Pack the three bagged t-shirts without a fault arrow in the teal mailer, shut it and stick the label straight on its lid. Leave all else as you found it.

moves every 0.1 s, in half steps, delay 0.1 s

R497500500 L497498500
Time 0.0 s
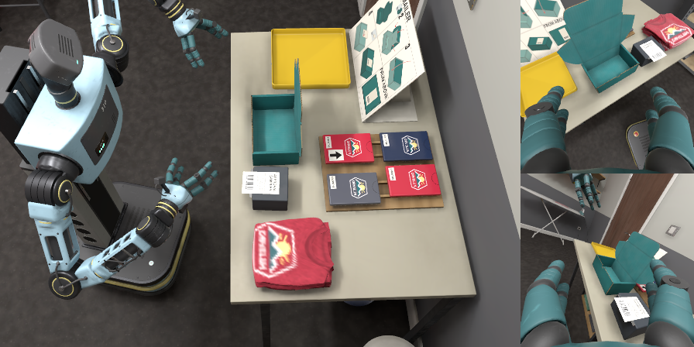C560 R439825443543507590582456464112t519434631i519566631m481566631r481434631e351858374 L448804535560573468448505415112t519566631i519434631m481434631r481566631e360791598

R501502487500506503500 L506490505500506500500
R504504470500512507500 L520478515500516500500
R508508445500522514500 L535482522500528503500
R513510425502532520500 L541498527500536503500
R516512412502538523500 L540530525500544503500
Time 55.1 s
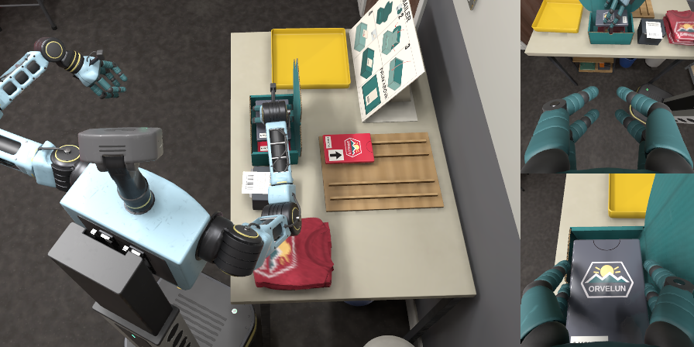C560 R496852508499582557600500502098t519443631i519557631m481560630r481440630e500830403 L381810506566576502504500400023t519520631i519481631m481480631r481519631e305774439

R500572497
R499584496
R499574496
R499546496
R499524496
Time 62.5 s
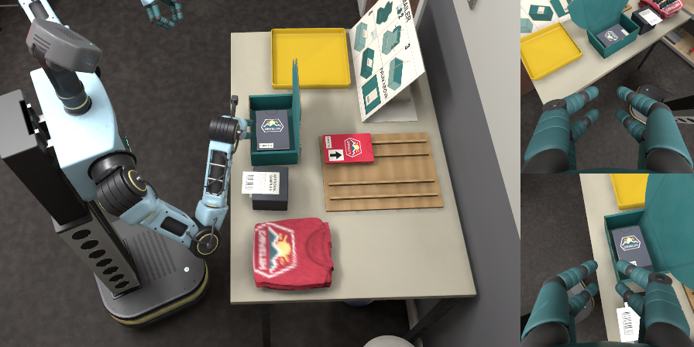C560 R469827480513581557597500478024t519480631i519520631m481520631r481480631e438835398 L421810575551575459438500422023t519520631i519481631m481480631r481520631e322774578

B512557439
B511554442
B510550446
B509546451
B508541457
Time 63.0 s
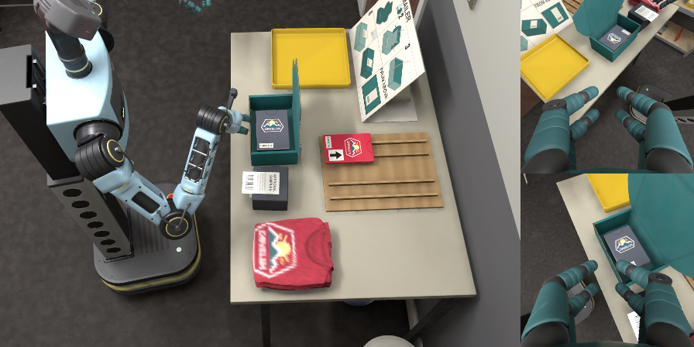C560 R468827486525581553590500457024t519480631i519520631m481520631r481480631e421835412 L442810589541575449423500437023t519520631i519481631m481480631r481520631e346774612

B507536462
B505530468
B504524475
B503517482
B502511488
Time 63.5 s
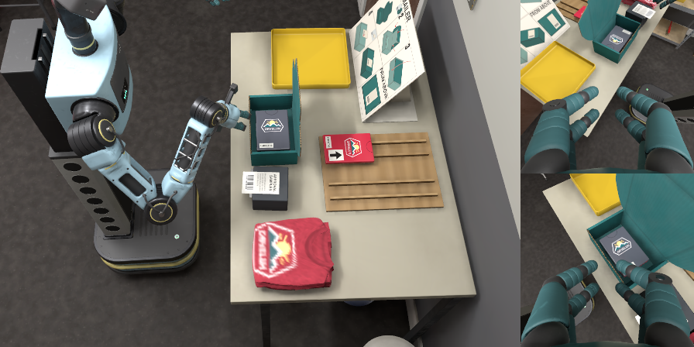C560 R469827489532581550584500446024t519480631i519520631m481520631r481480631e413835421 L455810595535575444415500447023t519520631i519480631m481480631r481520631e360774628

hold
hold
hold
R508486480497492500500e519476474 L516500481504504499500
R521472461492484499500e533448447 L537504466507510500500
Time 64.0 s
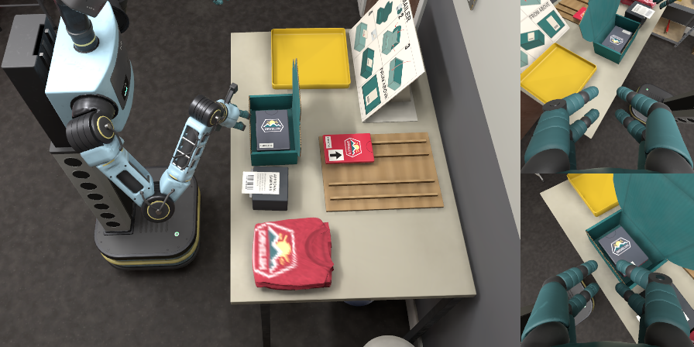C560 R468827489532581549584500445024t519480631i519520631m481520631r481480631e413834420 L457810595534576444415500448023t519520631i519481631m481480631r481520631e362774629

R545460436487474499500e549422431 L564508442513516501500
R568456423483468500500e556406433 L582508425514520500500
R589462425482464498500e561410462 L591510414519522499500
R607470436482462498500 L594508411519522499500
R618480448480460497500 L594508411519522499500
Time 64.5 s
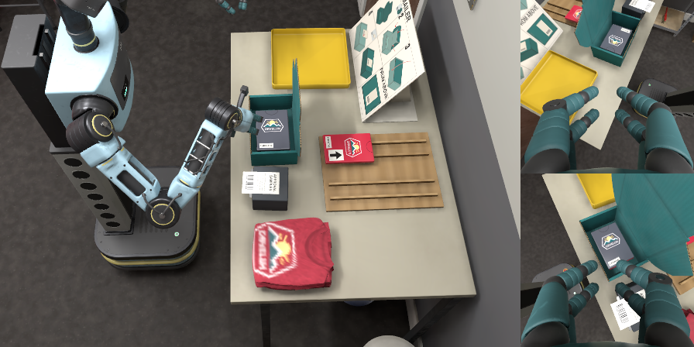C560 R481820477523586546593494464024t519480631i519520631m481520631r481480631e425818410 L471812582526581447409503460023t519520631i519480631m481480631r481520631e387781630

R624488456480462497500 L594508411518522497500
R625492462480462497500 L596510410519522496500
R624496464480464497500 L594510408520524498500
R609496467482468496500 L594508408520524498500
R588496472484474494500 L593508410520524498500e621490402
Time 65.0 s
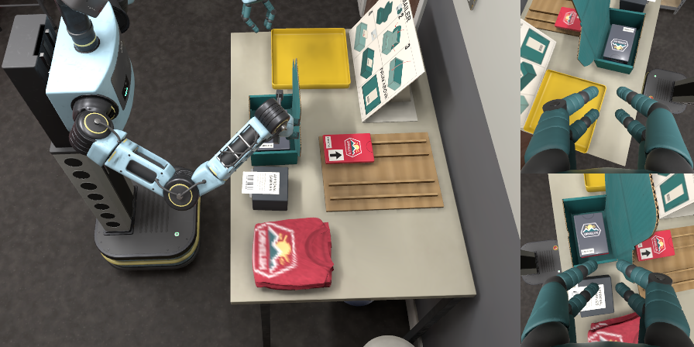C560 R507818468511591539599491492024t519480631i519520631m481520631r481480631e439801420 L491815565518587455403507476023t519520631i519480631m481480631r481520631e416786617

R554498483489484495500 L593508410519522496500
R526498491492492496500 L590508412519522496500
L579506422518520497500
L564506435515516497500
L540504459510510497500
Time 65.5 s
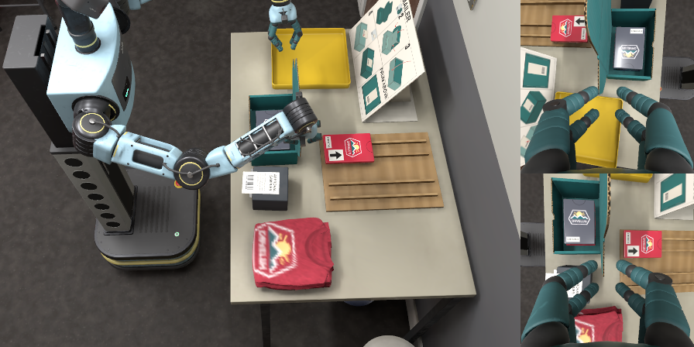C560 R516818465509593535599490502024t519480631i519520631m481520631r481480631e443795426 L510817548511592463401509494023t519520631i519480631m481480631r481520631e436783594

hold
hold
hold
L498498501
hold
